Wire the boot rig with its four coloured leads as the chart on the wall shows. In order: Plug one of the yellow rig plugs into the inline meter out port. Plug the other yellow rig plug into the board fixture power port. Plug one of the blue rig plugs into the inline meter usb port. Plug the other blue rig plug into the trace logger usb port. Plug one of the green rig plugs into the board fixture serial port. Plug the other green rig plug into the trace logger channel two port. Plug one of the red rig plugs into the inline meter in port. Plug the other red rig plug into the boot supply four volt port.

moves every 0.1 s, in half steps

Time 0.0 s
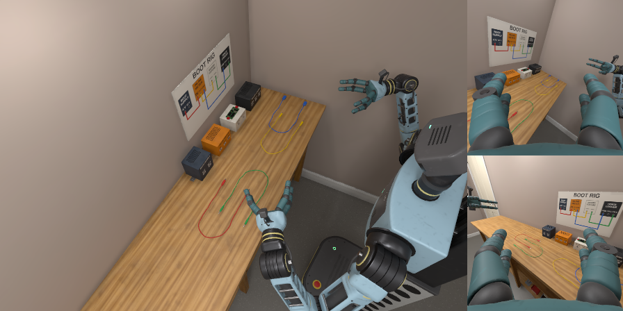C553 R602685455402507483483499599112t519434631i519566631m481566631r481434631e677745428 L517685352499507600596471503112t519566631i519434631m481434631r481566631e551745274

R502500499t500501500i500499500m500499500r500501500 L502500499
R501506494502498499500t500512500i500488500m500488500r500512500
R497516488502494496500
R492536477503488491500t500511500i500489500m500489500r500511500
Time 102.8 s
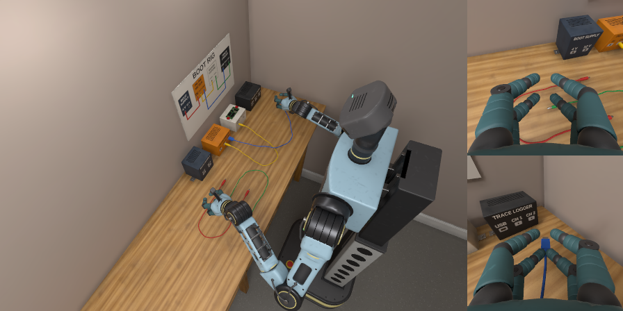C553 R544756534454538580587500550014t519485631i519515631m481509632r481493631e634751451 L461745377443561554569500572015t519516631i519485631m481484631r481516631e533747292

R448512482502456504500
R449514484505456504500
R449516488505456506500
R449520493506456508500
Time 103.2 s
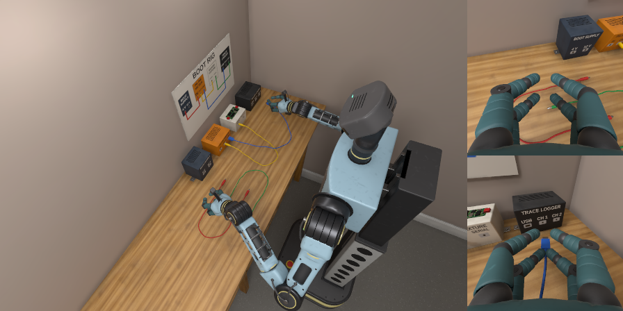C553 R533759530433535566571500571014t519485631i519515631m481509632r481493631e638746459 L461745377443561554569500572015t519516631i519485631m481484631r481516631e533747292

R452522503508458511500
R456526512508462511500
R467522515507470510500
R480516513505480509500
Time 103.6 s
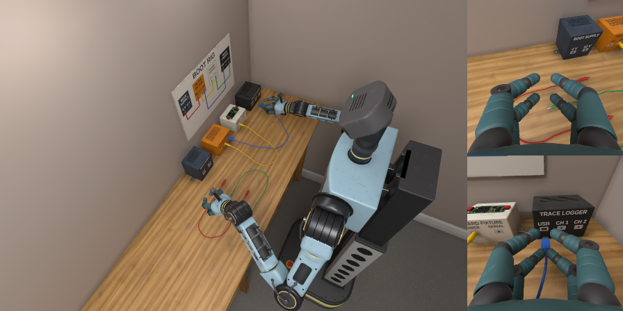C553 R525763531418527550552500585014t519485631i519515631m481509632r481493631e638739469 L461745377443561554569500573015t519516631i519485631m481484631r481516631e533747292

R491508509503488505500
hold
hold
hold
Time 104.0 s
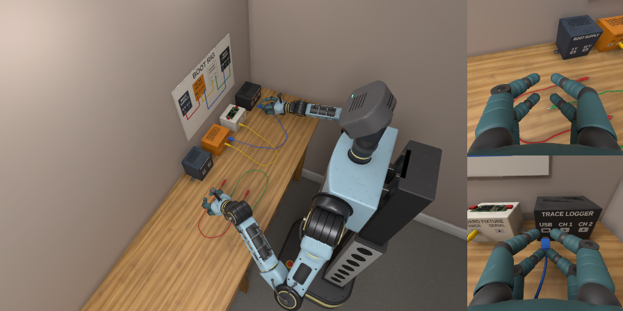C553 R523764532415524546548501588014t519485631i519515631m481509632r481493631e637737472 L461745377443561554569500573015t519516631i519485631m481484631r481516631e533747292

R495500503503502501500
R488502506505502504500
R484502508505502506500
R482502509504502507500
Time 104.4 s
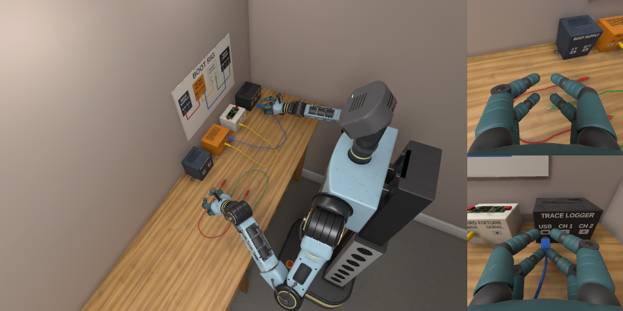C553 R521764533415522547548500588014t519485631i519515631m481509632r481493631e634739471 L461745377443561554569500573015t519516631i519485631m481484631r481516631e533747292

R486500507
R488498504501502502500
R492498502
R492498502
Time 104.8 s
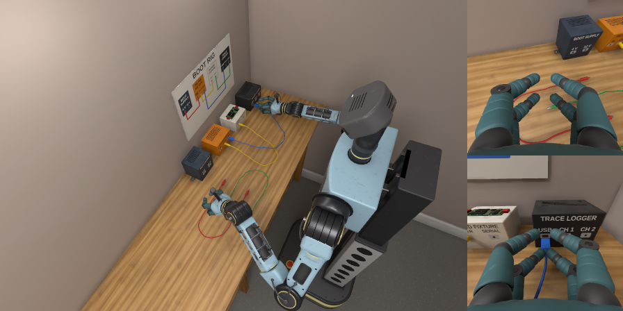C553 R519764535415520548549500587014t519485631i519515631m481509632r481493631e631740470 L461745377443561554569500573015t519516631i519485631m481484631r481516631e533747292

R491500505
R491500505
R493498504
hold
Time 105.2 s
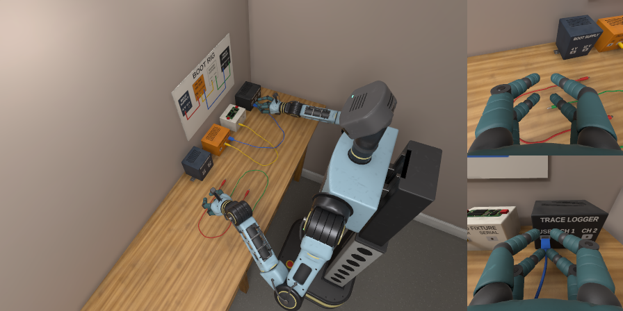C553 R518764535415520548549500587014t519485631i519515631m481509632r481493631e630740471 L461745377443561554569500572015t519516631i519485631m481484631r481516631e533747293

hold
hold
R493498504
R488498506r500514494
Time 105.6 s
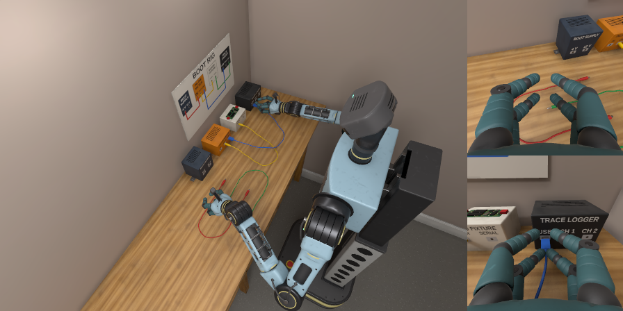C553 R517764536415520548549500587014t519485631i519515631m481509632r481493631e629740471 L461745377443561554569500572015t519516631i519485631m481484631r481516631e533747293

R482498509m500488495
R481498510
R477498512r500513494
R474500516
